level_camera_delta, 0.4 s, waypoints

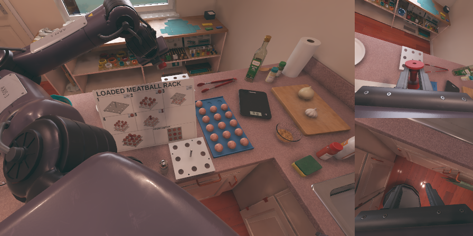R 408 600 -24, 19 97 16, 64 0 -77, 53. L -76 347 580, 11 67 73, 90 -38 22, 21. Base. Head 43 52. Camera 693, 0 79 62, 100 0 0

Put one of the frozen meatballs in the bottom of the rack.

R500500499 L500500499500500500489 B511473585 E499500
